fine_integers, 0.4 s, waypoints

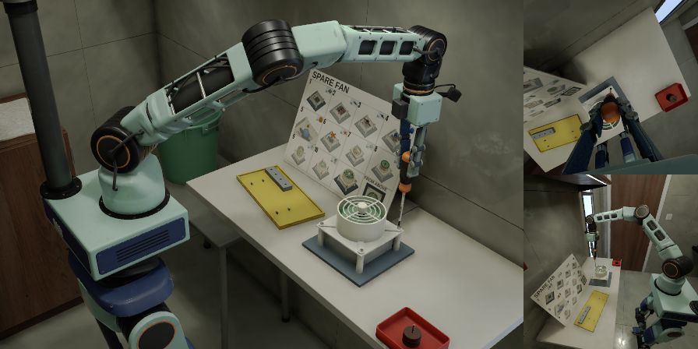R 572 -286 260, 1 -1 -100, -27 -96 1, 29. Base. Camera -381 -992 955, 51 67 -54, 80 -61 0
57173,-28614,25958,31043,-4302,218,2862,0,0,0

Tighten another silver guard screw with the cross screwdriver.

57208,-28763,25186,30962,-4864,210,147,-23,10,-1
